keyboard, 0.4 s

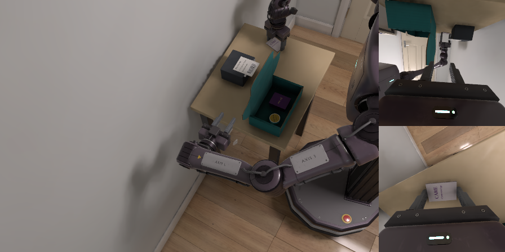R 185 1332 1061, 0 100 0, 63 0 -78, 73. L -51 1178 608, 51 17 84, -86 0 52, 40. Base. Camera 2184, -15 88 44, 99 16 0

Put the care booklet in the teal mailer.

R> d11 r47 s40 q1 x3
